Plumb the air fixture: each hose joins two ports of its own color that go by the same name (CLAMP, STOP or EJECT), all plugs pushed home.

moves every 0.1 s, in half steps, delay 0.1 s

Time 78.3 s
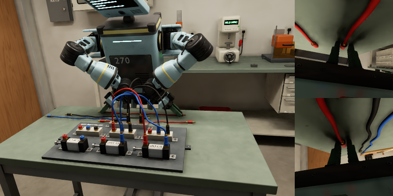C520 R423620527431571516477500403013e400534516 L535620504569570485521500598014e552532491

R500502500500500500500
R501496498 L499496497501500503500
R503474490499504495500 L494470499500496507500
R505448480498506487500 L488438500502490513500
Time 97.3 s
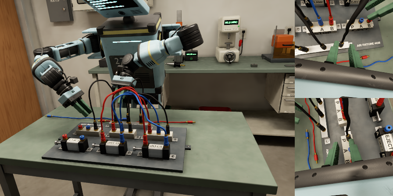C520 R424593463561578486479500402025e354538537 L455588481466577446416501554025e543519490

R456464555507498527500 L508448526525524482500
R455468557506496529500 L508454526523524481500
R454474559506496529500 L508462526521522480500
R454474559507498527500 L508464526521522480500
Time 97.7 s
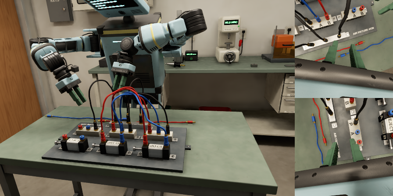C520 R415585475544589491480500402030e348526543 L457576486469589466426500568030e547505494

R451476559507498527500 L510470527520524477500
R451480559507498527500 L510476527519524476500
R448484560507498527500e483464532 L507480527518522478500
R448486560506498529500 L509484528516522477500
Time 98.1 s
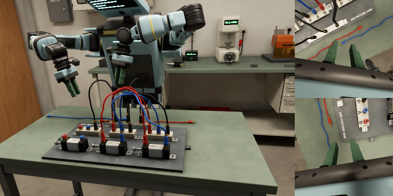C520 R405579488525597495481500402030e343518550 L459569492480597484439500579030e545500495

R448488560506498529500 L510488527514524476500
R447494562507498527500 L510496527515524474500
R444496560505498526500 L508502526515522474500
R446500556504498528500 L506504525512522475500
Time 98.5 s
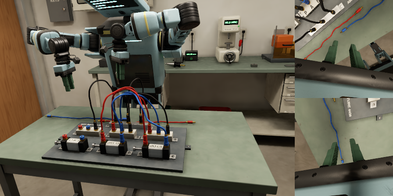C520 R394576501504600499482500402030e339512557 L461566498496600498454500589030e539499495

R453504549505498524500 L506508522509520477500
R463506539505498519500 L506510517506516482500
R480504523503500511500 L504508509503508490500
L502504501
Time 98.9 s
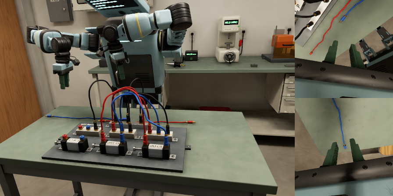C520 R383576512487599502484500401030e336511563 L462567503512599504467500594030e531499494

R500502500502500501500
hold
B501500500
B509499499
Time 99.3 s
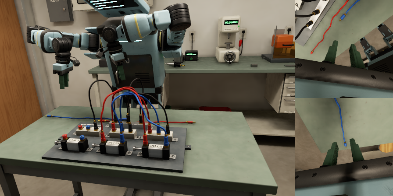C520 R383577513485599502484500401030e336511564 L462567503514599505468500595030e530500494

R500502500 B523497499
B533496498
B532496498
L499502495501500498500 B520498499
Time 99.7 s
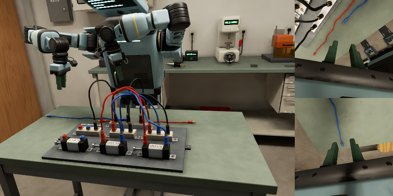C520 R380576506485599502483500401030e333511556 L459567496514599504468500595030e527500486

hold
hold
hold
hold
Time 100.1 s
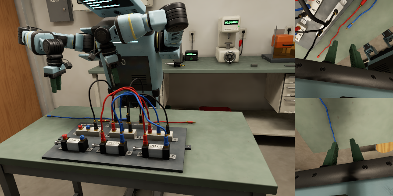C520 R378576501485599502483500401030e331511552 L457567490514599505468500595030e525500481

hold
hold
hold
hold
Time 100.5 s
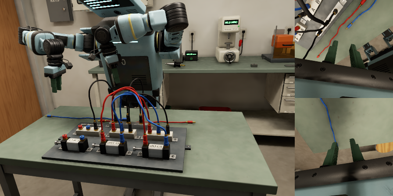C520 R378577500485599503483500401030e332511552 L457567490514599505468500595030e525500482

hold
R497502501 L500502500501502498500
R484506516502500508500 L503508506502506492500
R466510534503498518500 L504516514505512484500
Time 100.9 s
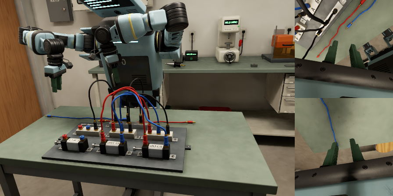C520 R378577501485599503483500401030e331511552 L457567490515599505469500595030e525500482

R454518543503498523500 L505528519506518478500
R450524545505498524500 L505536519505520475500
R449534544504498525500 L506546517504522474500
R451538541503498527500 L504554516504522474500
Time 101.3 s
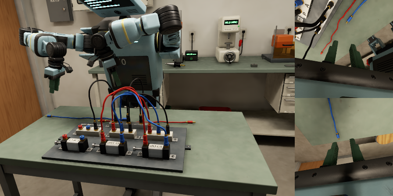C520 R369580509471595505484500401030e329513556 L458573494530595506480500598030e517502481

R453544537505498526500e494514506 L505562515504522474500
R456550532505498526500e498514496 L505566512502522473500
R461556526503498527500 L501572510499522474500
R465558521503498527500 L500576507499520474500
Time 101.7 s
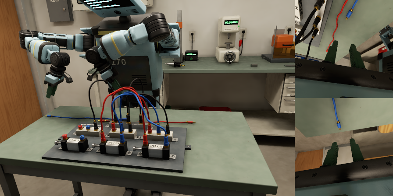C520 R359590517452588507486500401030e328517558 L460585497549587502497500600030e503510482

R468558516504498525500 L501576505498520476500
R472558512504500525500 L502574504496520475500
R480552507503500523500 L501564503496520479500
R486542504502498517500 L499550502497516485500
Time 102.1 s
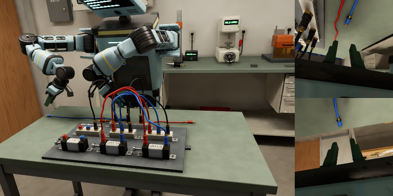C520 R351603521436576509487500401030e330523551 L460602498564576492512500599030e489522486

R492522502501498510500 L500528500499508490500
hold
R500500500
L500500500
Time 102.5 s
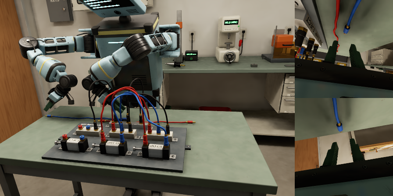C520 R349608521429570509488500401030e332527547 L460609499570570487519500598030e484528489

R500506500500502500494 L500506500499500502494
R501526503500510500500 L503526499
R500546504500518500500e512522479 L505548499
R501548503501514498500 L503550499
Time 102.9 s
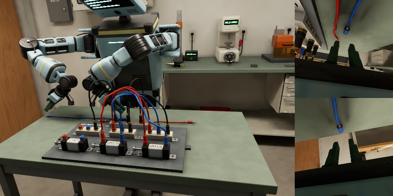C520 R349610522430570511485500401024e333528546 L460611499569571486519500598024e484529489

R502538501 L501536498500502500500
R501528503 L500524500e503530499
R499516502 L499516502e508530495
R500508500 L500508500
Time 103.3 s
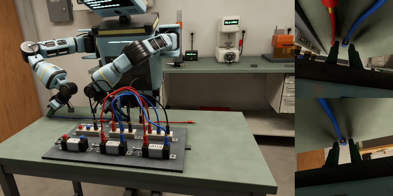C520 R349619522431571516478501402024e335533542 L461619498569571486520500598024e483536489

hold
hold
R501502498498500499476 L500502500500500500476
hold
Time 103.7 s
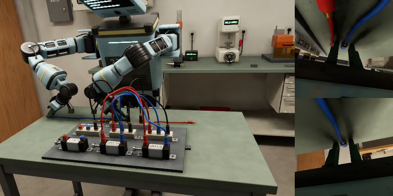C520 R349620522431570516478500402024e335533542 L461620498569571486520500598024e484538489

hold
hold
R501498498 L499496502502498501500
R502476492499500495500 L497474510501494505500
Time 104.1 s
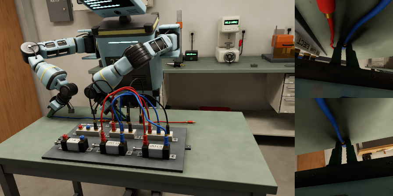C520 R349620522431571515478500402012e335533542 L461620498569571486520500598012e484538489

R506450482497502489500 L493446517501490510500
R509434477497504482500 L494430522502482517500
R506430474496504479500e481454540 L497426524503476523500
R507430469495504476500e483458541 L498424522504474525500
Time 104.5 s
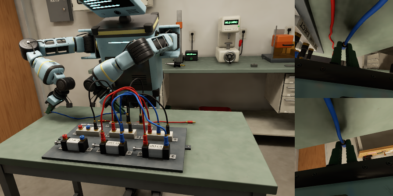C520 R350611519437576515477500403012e332528547 L459611502565576491512501599012e488531486

R507430465494504475500e487462539 L498426520502474524500
R508434463494504475500 L496430519502474524500
R513434459494504475500 L494430518499474525500
R517440455494504475500 L495436516496476526500
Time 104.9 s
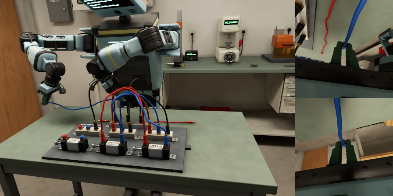C520 R352596512452587513474500403012e328520555 L459595506549587503493500600012e500519482

R520440449492504474500 L493438512496476526500
R524444444492504474500 L489442510495474525500
R528448440494504475500 L486448508495474525500
R535454437493504477500 L484454504493474524500
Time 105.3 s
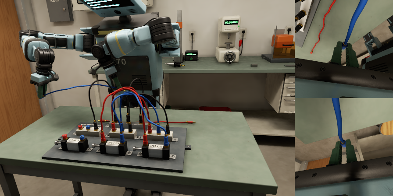C520 R357583501470595509471500404012e329516557 L457581509530595508474500597012e511511480

R539458434491506476500 L484458500493474524500
R542464432492506474500e520482466 L481464496490476524500
R546470430492504474500 L477470491489476523500
R550474427491504476500 L475478488487474522500
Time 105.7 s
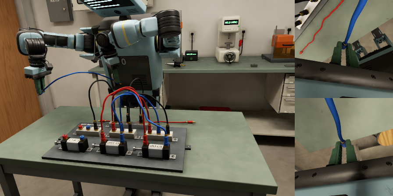C520 R365574487488599505467501405012e332512550 L453572509511599505456500590012e519505480

R554480425491504476500 L473482482487474522500
R558486425491504476500 L471490478487476522500
R561492427489504475500 L468496472485476521500e503482506
R565496429489504475500 L466502466484474519500
